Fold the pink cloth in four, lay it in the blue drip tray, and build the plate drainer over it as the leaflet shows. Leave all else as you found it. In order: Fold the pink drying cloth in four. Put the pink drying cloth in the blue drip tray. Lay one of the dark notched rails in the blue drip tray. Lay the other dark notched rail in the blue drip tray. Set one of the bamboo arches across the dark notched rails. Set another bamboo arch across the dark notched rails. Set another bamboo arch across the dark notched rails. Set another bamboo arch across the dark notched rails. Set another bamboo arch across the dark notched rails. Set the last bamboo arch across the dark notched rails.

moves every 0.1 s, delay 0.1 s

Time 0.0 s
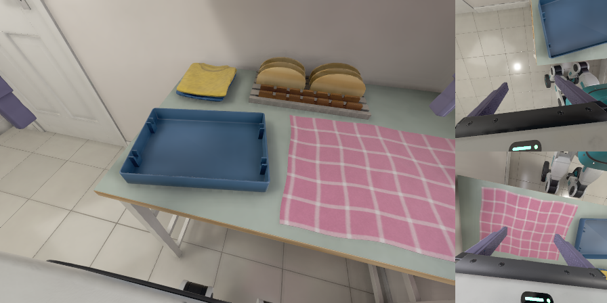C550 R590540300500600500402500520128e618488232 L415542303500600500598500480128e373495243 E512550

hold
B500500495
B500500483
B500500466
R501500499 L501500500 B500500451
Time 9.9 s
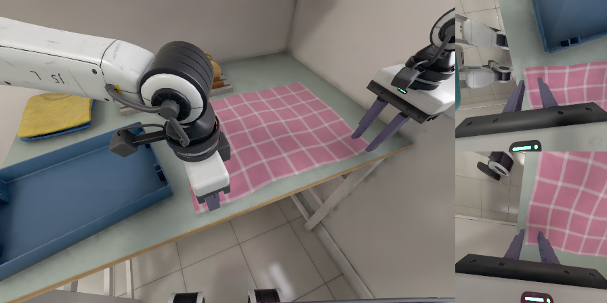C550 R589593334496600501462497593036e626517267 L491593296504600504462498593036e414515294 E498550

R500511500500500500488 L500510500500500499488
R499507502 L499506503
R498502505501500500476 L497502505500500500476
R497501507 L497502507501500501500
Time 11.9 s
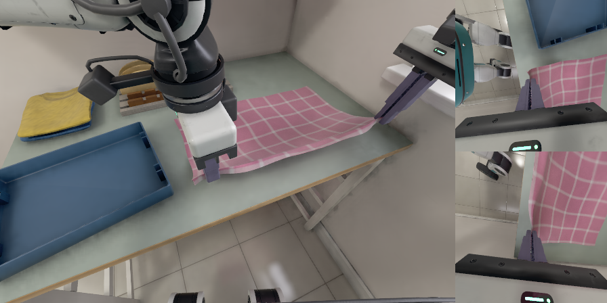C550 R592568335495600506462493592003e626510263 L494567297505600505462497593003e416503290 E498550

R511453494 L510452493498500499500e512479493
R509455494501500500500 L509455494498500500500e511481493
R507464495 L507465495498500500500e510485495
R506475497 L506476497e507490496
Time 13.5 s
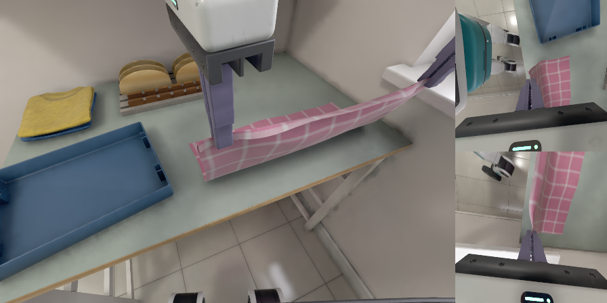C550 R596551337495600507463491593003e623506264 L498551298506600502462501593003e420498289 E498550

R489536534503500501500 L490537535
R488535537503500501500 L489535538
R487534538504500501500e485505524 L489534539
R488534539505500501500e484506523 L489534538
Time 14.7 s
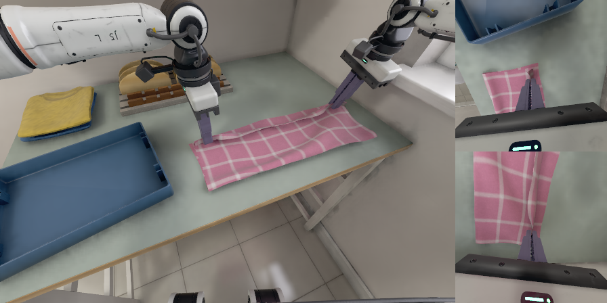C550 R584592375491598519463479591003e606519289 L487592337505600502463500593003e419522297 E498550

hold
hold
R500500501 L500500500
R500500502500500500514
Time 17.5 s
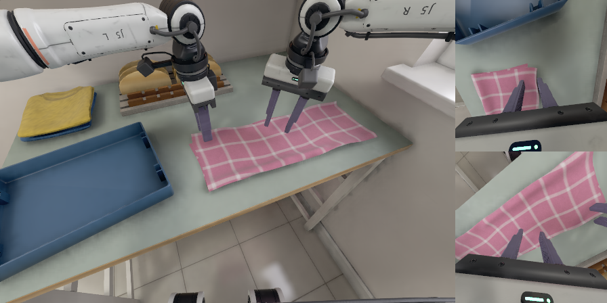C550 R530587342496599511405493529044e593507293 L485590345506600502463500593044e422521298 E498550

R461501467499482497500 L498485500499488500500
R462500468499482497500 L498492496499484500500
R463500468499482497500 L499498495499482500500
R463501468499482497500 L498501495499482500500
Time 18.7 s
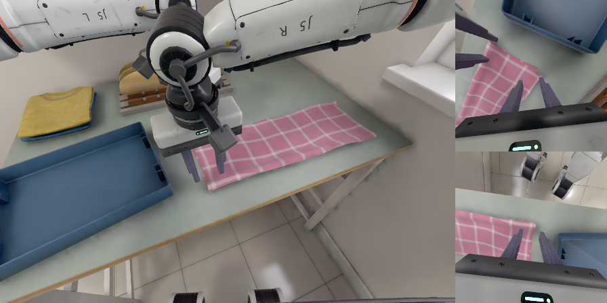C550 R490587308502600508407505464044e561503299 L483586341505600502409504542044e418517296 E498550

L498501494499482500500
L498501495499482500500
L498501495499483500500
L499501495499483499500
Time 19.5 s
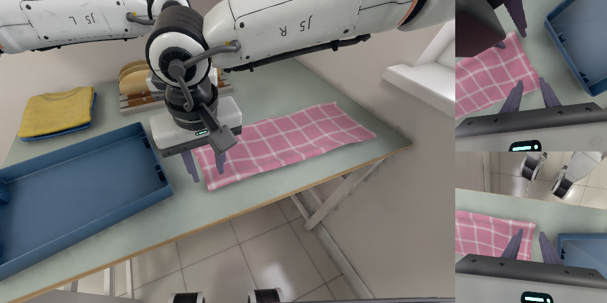C550 R490587308502600508407505464044e561503299 L481587336505600501401505488044e414515294 E498550

L499501495499484500500
L499501496499487500500
L499501497499491500500
hold
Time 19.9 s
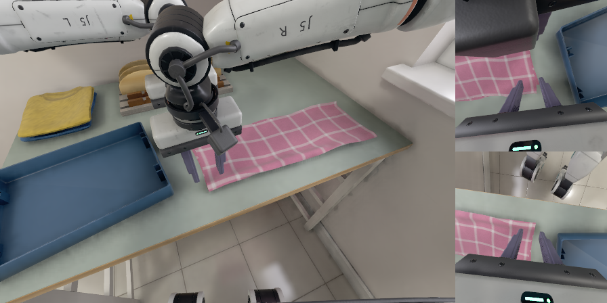C550 R490587308502600508407505464044e562503299 L481587334505600501406505466044e413514294 E498550

L500500500500499500500
hold
hold
R499504510e497501500 L499508501500501500500e500500500
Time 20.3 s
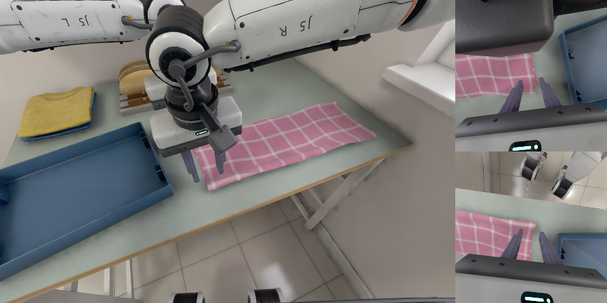C550 R490587308502600508407505464044e562503299 L481587334505600501407505464044e413514294 E498550

R497508518500501500500 L498515502
R497512515 L499516502500501500500
R498515508 L500514501500501500500
R499516504 L500511500
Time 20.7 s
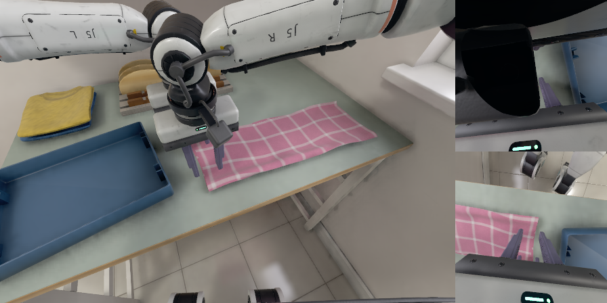C550 R489592314502600507406505465044e560506300 L480593335505600501406505465044e414516294 E498550

R501515502501500500485 L500510501500500500485
R504509501 L503506502
R506503502500500500471 L506502502500500499471
R509501503501500498500 L508501503501500498500
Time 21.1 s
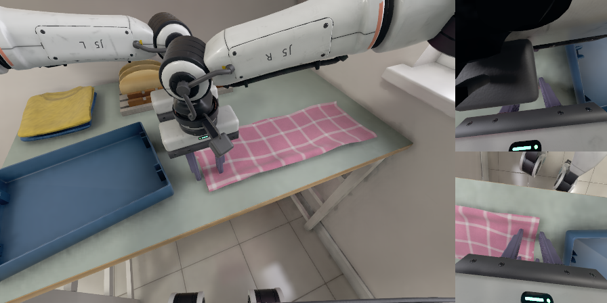C550 R490596315502600508406505465022e560508301 L481596335505600500406505465045e415518295 E498550

R508501503501500497490 L510501503501501497460
R509501503501500497492 L508502503501500497490
R508502503501500496493 L506503502501500497495
R506503502 L505502502
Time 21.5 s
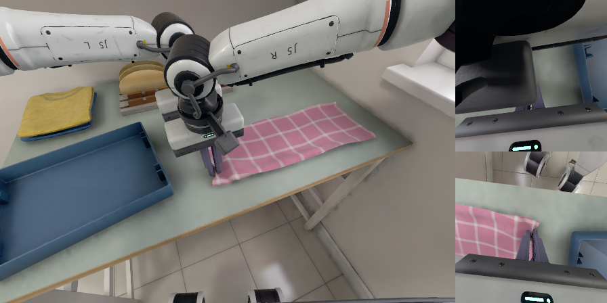C550 R493596316506599510407509465004e560507301 L485596336509600502407510466014e415519296 E498550

R503502501500500499495 L502502501500500499500
L502502501500500499500
hold
L501502500
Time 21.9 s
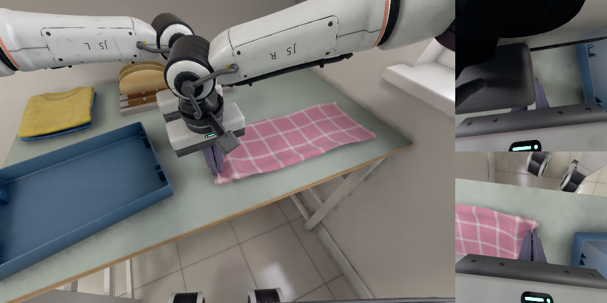C550 R494596316507599510407510465003e561507301 L485596337510599503407510465014e415519296 E498550

hold
hold
hold
R500490500 L500491500
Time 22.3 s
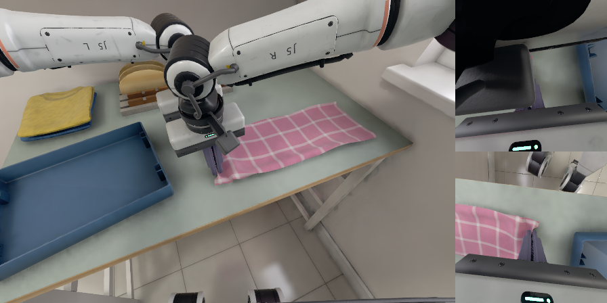C550 R494596316507599510407510465003e561507301 L485596337510599503407511466003e415519296 E498550

R499478500 L499479500
R496469499500500502500 L496469499500500499500
R493464497499500503500e505484493 L492464497
R490458496498500505500e504483492 L490458496500500498500
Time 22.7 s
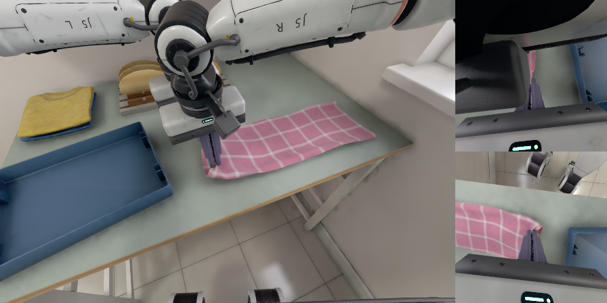C550 R492583315504599509407507465003e562501298 L483584336512599503407512466003e412513293 E498550

R488453495497500506500e505484492 L488453495501500498500
R487450495497500506500 L487450495500500498500
R486450495498500506500 L486450495500500498500
R487451495498500507500 L486451495500500497500
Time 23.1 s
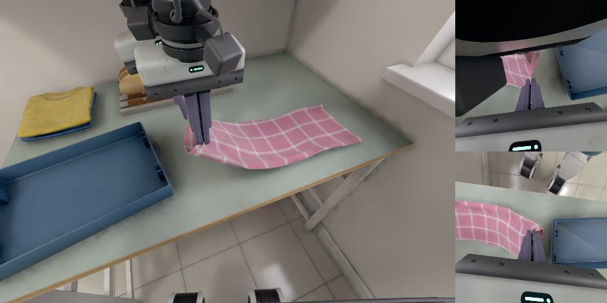C550 R486561313495600506406498465003e563495295 L478562334515599504407516466003e407505288 E498550

R487451495497500507500 L487451495500500497500
R487450495497500507500e496485491 L487450495500500498500
R487451495498501506500 L487451495501500498500
R487452495498500506500 L487452496501501498500
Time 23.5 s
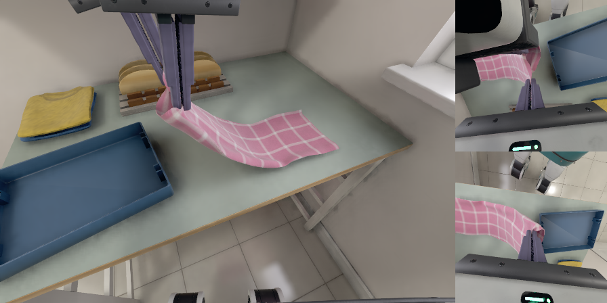C550 R481539311485599502407487466003e562489291 L472540332519598505408520466003e404498283 E498550

R488455495498500506500 L488455496500501498500
R491465496498500505500 L491464497500500499500
R494475497499500504500 L494475498501500499500
R496487499 L497488499
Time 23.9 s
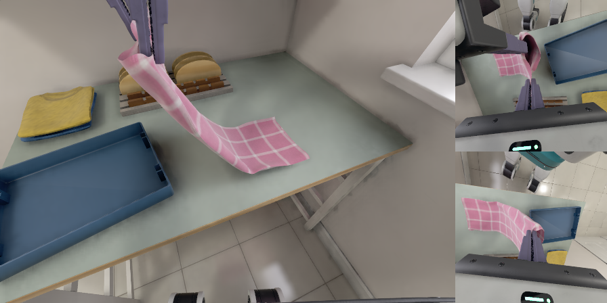C550 R477523309477597500408479466003e558485288 L468524330522597506408523467003e405493280 E498550

hold
hold
hold
L500500500
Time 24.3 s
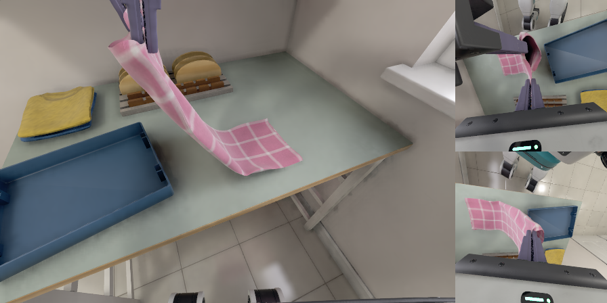C550 R476522309477597500408478466003e558485288 L467523330522597506408523467003e405493279 E498550

hold
hold
hold
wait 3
R505511502 L504511502e498502500
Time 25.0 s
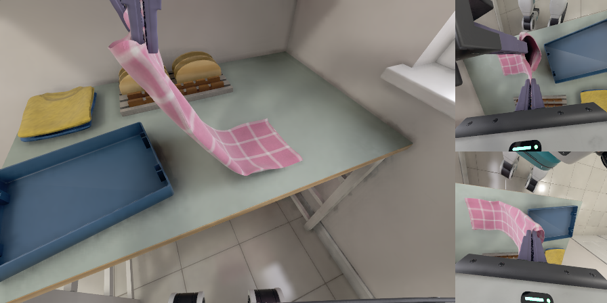C550 R476522309477597500408478466003e558485288 L467523330522597506408523467003e405493279 E498550

R511524504501500499500 L510524504500500499500e496507502
R517536506501500498500e523510507 L516535506500500498500
R522543507501500498500e527513507 L520542507500500497500
R528544509501500498500 L526543508501500496500
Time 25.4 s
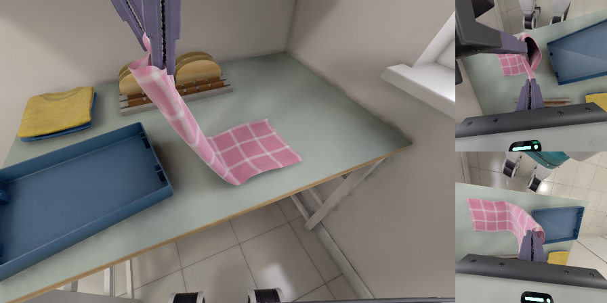C550 R482534311479598501408481466003e568489291 L473535332524597506409524467003e404498282 E498550

R534541511502500497500 L532541510501500496500
R537538512502500496500 L536537512501500496500
R538536512502500496500 L539536512501500496500
R539536512502500496500e530513498 L539536513501500496500
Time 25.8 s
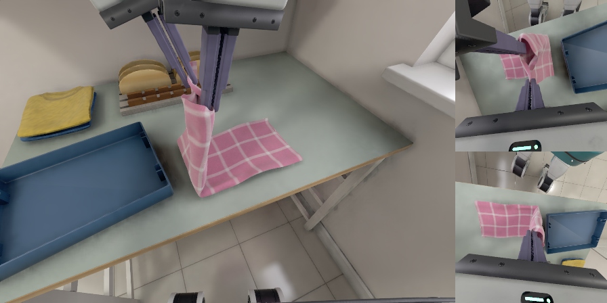C550 R497552316483598504407486466003e582497293 L487552336529596506410529467003e410505289 E498550

R539536512503501496500 L538536512501500495500
R537536512503501496500 L537537512502500495500
R536538512503500496500 L536538512502500495500
R535540512503500496500 L535540512501500495500
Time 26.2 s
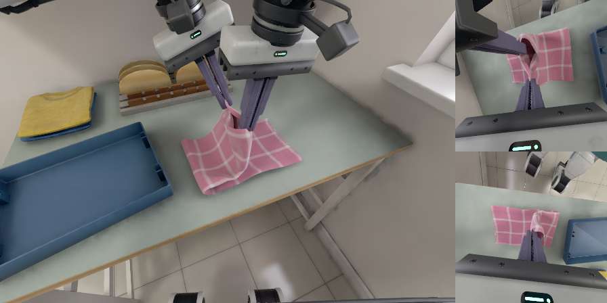C550 R514569322489599509406492466003e594504291 L504569341535593507412535468003e419514296 E498550

R532540510503500496500 L532540511501500495500
R527536509502500496500e516512496 L528536510501500496500
R523530507 L523530508501500497500
R518523506501500499500 L518524506
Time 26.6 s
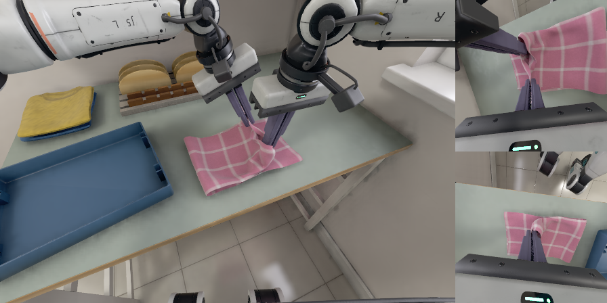C550 R527585326494599512406498465003e601511290 L517586346540591507414541468003e428523300 E498550

R514517505501500499527 L514518504501499499527
R508510502 L507509503
hold
hold
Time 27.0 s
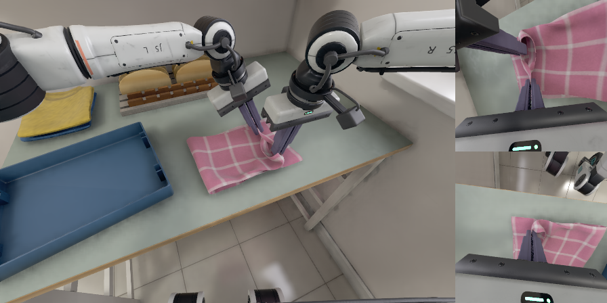C550 R532592327495599513406499465003e604513289 L522592347541591509415542468018e431526300 E498550

L500500500
hold
R501500501 L502500500500500500514
R510500504 L510501503
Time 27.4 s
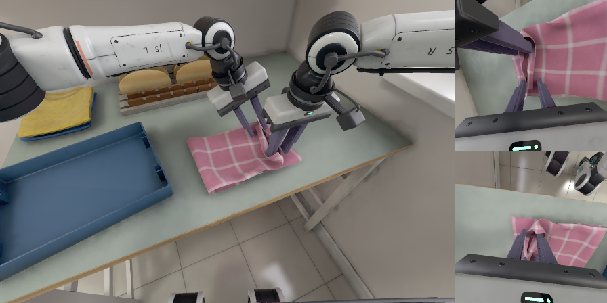C550 R532592327495599513406500465030e604513289 L522592347542590509415542468040e432526300 E498550

R520500507 L519502506
R525496508 L525498507
R523490507500501500500 L522492506
R512481505499504501500 L504484500501500502500
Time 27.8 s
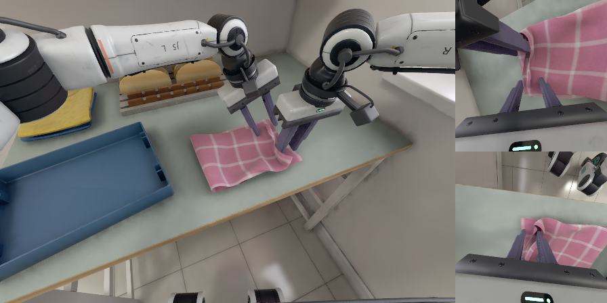C550 R540590330495599513406499466030e610514285 L530591350541591508415542468044e442526301 E498550

R501475502498508503493 L484480492501500504500
R496480501497512505500e500492497 L465489485501500506500
R496489501497515505500e500494498 L455500480502500509500
R495493501496516506500e500498499 L450504478502500511500
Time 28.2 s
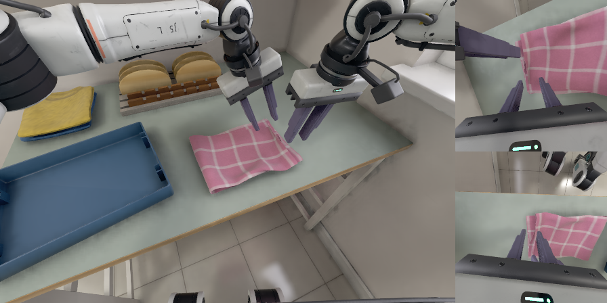C550 R541582331491599511402493480030e611512283 L521586345534593510412536469044e432519299 E498550

R494493501496516506500 L449503477501500512500e469480490
R495493502496517506500 L449502478501500513500
R495493502496517507500 L449501478501500513500
R495494502496516507500 L450501478501499513500
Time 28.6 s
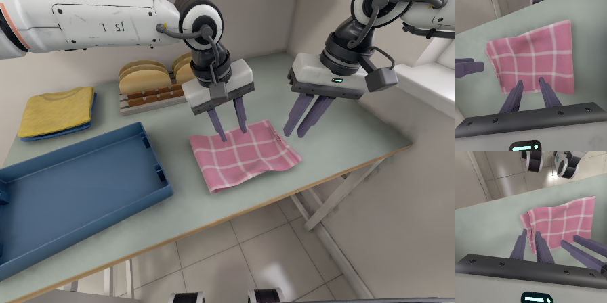C550 R539579332484598508402484506023e611512283 L499587336517598514407521470044e418511294 E498550

R495493502497516506500 L453500479501499512500
R496494501497513505500 L462500484501500509500
R497496501498509504500 L473500488500500507500
L486501494
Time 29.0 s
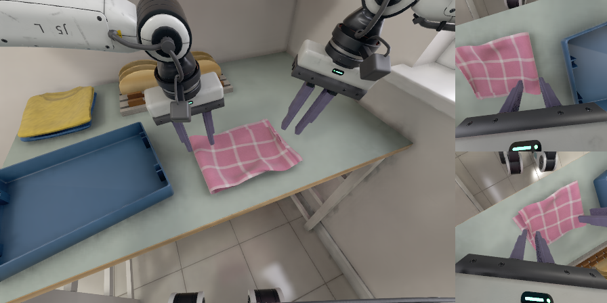C550 R537576333477597507407476528023e612512282 L481587328503599516405508469044e410507290 E498550

hold
R500500500500500500500
hold
L501501499
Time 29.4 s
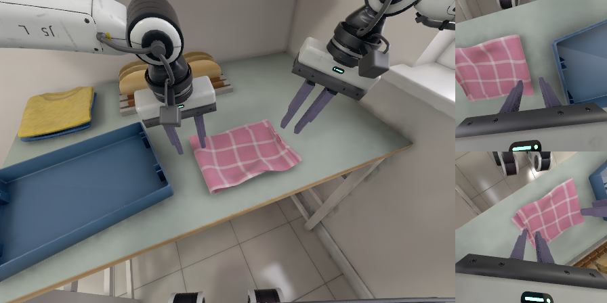C550 R537576333476597507408475530023e612512282 L479587327500599516405505469044e409507289 E498550

L505504495500498500500
L510509491500496500500
L509513492500497500500
L505514496500498500500
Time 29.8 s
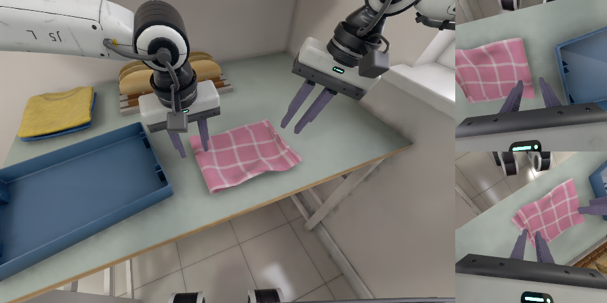C550 R537576333476597507408475530023e612512282 L481589324500599516406505466044e412507291 E498550

L501514499
L501513500500500500478
L505508501
L510503504501500498460
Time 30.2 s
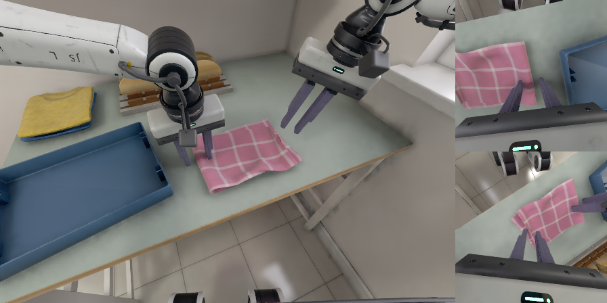C550 R537576333476597507408475530023e612512282 L482595324499599516407505464044e414510292 E498550

L512501505502500496460
L511500504502500496460e502499500
L507501503501500497500
R500500500
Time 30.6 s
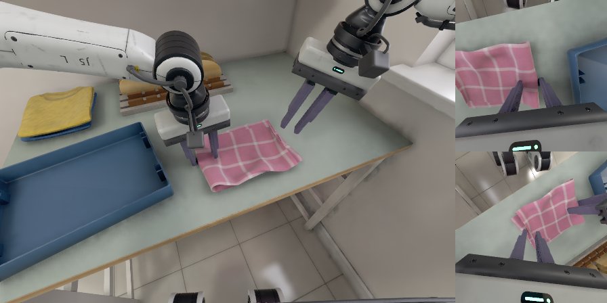C550 R537576333476597507408475530023e613512282 L487595325503598518407509464044e415509293 E498550

L501501501500500499490
L499501499500500500493
L500501500500500500495
hold
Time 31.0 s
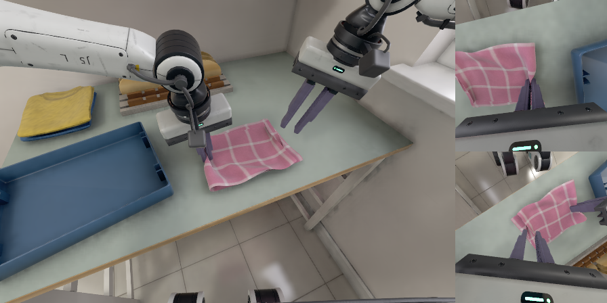C550 R537576333476597507408475530023e612512282 L487595325504598518407511465021e415510293 E498550

hold
hold
hold
hold
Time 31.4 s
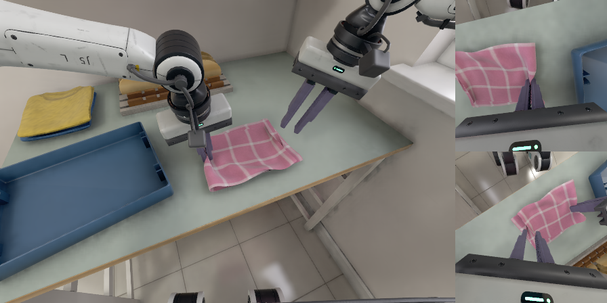C550 R537576333476597507408475530023e612512282 L487595326505598518407511465004e415510293 E498550

R499498501499504501500 L499489500
R497496501498508503500 L499477500
R496494501497512505500 L497467500
R496493502496515506500e503497496 L493464501
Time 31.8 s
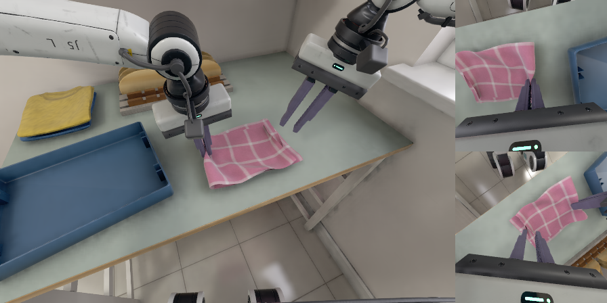C550 R536574333473596507413472541023e613512281 L487586326505598518407511464004e413506291 E498550

R495492503496516506500 L483468502500499500500
R494492503496516506500 L471474502500498500500
R495493503496516507500 L461482502500498500500
R495493503496517507500 L455487503500498500500
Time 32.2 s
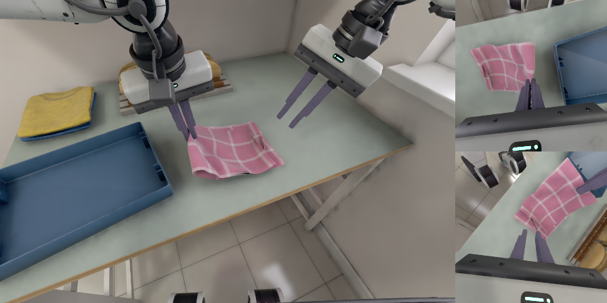C550 R534571334466593509429468563023e614511280 L475574327505598519408511463004e403503284 E498550

R495492503496517506500 L453492500500497500500
R495492503497516506500 L453494496500497500500e466503474
R495492503497516507500 L454496490500498500500
R495492503496516507500 L455498486499498500500
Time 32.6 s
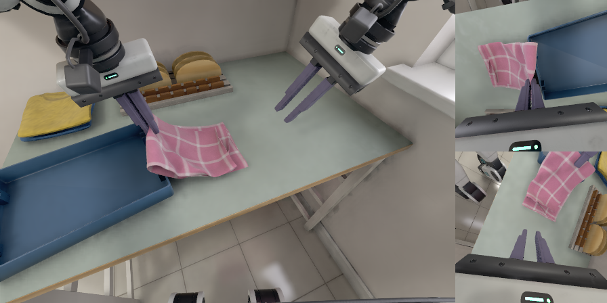C550 R531568336459590514451466580023e616511278 L454572325505598519410513459004e387506272 E498550

R495492503496516506500 L456500482499497501500
R496492503496516506500 L457502479500497501500
R496493503496516507500 L458502476500497500500
R495492503496516507500e502495495 L460503475
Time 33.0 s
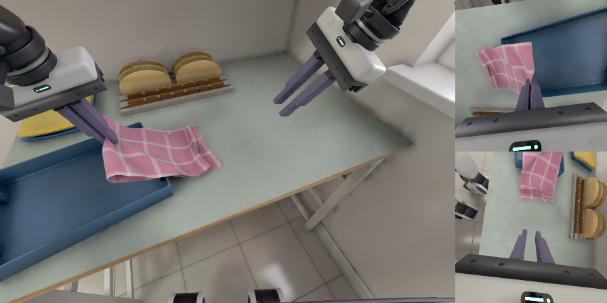C550 R529564337455587519476468591023e617511276 L435572316505598520411513456004e373513256 E498550

R495492504496517506500 L460505475499497500500
R495492504496517506500 L460508476500496500500
R496493503496516506500 L462511477500497500500
R496492503496516506500 L465513478499497501500
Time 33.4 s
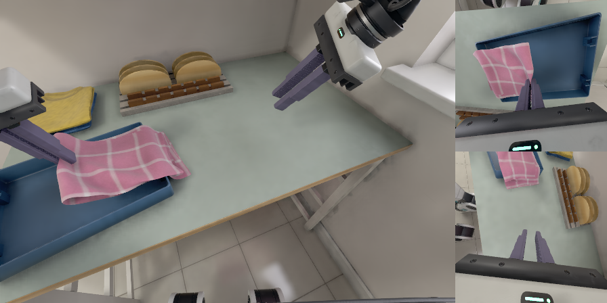C550 R527561339452584525503473596023e618509274 L417576305505598520413514452004e364525237 E498550

R496492504497516507500 L468516480499497501500
R496492504497516507500 L471518482500497500500
R497492503496516506500 L475518484
R497492503496516506500 L478517486
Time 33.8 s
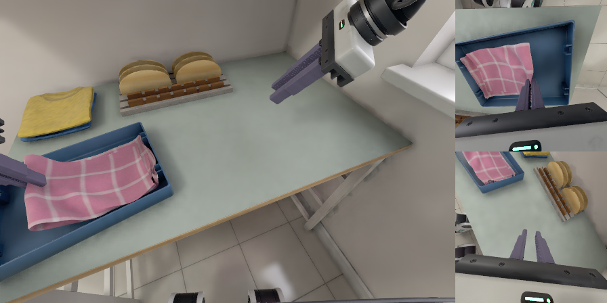C550 R526557340451581533529480593023e618507273 L405583297504598520415514449004e363535222 E498550

R497494503497513505500 L481515489e503518480
R498496503498509503500e498493498 L484512491500499500531
R499498501499505502500 L491507495
hold
